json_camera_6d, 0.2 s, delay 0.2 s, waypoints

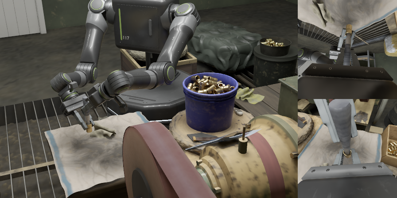R -238 102 1599, 56 80 -21, -71 34 -61, 24. L -234 32 1558, -62 44 65, -51 40 -76, 19. Camera 1175, -3 -89 -45
{"right": {"position": [-0.238, 0.102, 1.599], "rotation": [0.422, -0.494, -0.761, -0.715, 0.335, -0.614], "gripper": 0.024}, "left": {"position": [-0.234, 0.032, 1.558], "rotation": [0.598, 0.801, 0.027, -0.508, 0.404, -0.761], "gripper": 0.019}}

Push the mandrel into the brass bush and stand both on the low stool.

{"right": {"position": [-0.237, 0.102, 1.599], "rotation": [0.417, -0.494, -0.763, -0.716, 0.339, -0.611], "gripper": 0.000}, "left": {"position": [-0.233, 0.047, 1.566], "rotation": [0.591, 0.807, 0.018, -0.514, 0.394, -0.762], "gripper": 0.009}}
